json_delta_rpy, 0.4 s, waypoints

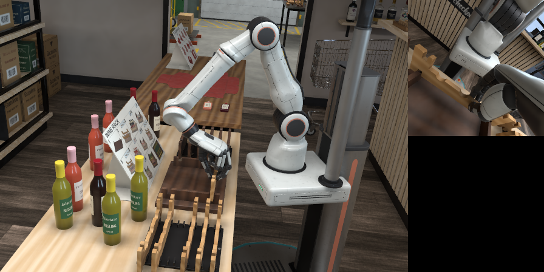R 340 5 91, -9 9 -99, -96 27 11, 5, tips 22 53 176, 33 80 178, 11 80 177, -15 61 79, -31 60 72. Base. Camera 709 1402 897, -20 -89 -41, -98 19 6

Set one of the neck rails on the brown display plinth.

{"arm": {"position": {"x": 0.5, "y": 0.5, "z": -21.7}, "rotation": {"roll": 0.0, "pitch": -0.2, "yaw": 0.0}, "grip": 0.00, "thumb": {"thumb_x": 3.5, "thumb_y": 39.1, "thumb_z": -18.1}, "index": {"index_x": -3.9, "index_y": -19.8, "index_z": -8.1}, "middle": {"middle_x": -2.9, "middle_y": -18.6, "middle_z": -9.4}, "ring": {"ring_x": -0.3, "ring_y": 0.5, "ring_z": -0.4}, "little": {"little_x": 0.6, "little_y": -0.1, "little_z": 0.0}}}
